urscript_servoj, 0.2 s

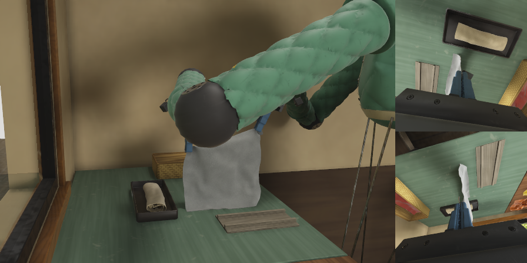R joints 37 30 -65 141 33 -100 46, 475 24 256, 33 27 -90, -62 79 0, 2. L joints 53 45 -68 117 62 -96 -78, 658 173 199, 3 2 -100, 61 -79 0, 3. Torso joints 823. Base. Camera 141 1219 467, 41 -89 -18, -91 -42 1
servoj([0.6521, 0.5303, -1.1429, 2.4560, 0.5822, -1.7538, 0.8068]) # right
rq_move(250) # right
servoj([0.9163, 0.7930, -1.1832, 2.0339, 1.0816, -1.6732, -1.3555]) # left
rq_move(249) # left
set_torso([0.823])
set_base([0.000, 0.000, 0.0000])

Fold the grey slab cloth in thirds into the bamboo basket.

servoj([0.6537, 0.5291, -1.1423, 2.4582, 0.5848, -1.7599, 0.8088]) # right
rq_move(247) # right
servoj([0.9176, 0.7943, -1.1854, 2.0318, 1.0723, -1.6734, -1.3561]) # left
rq_move(246) # left
set_base([0.000, 0.000, -0.0001])
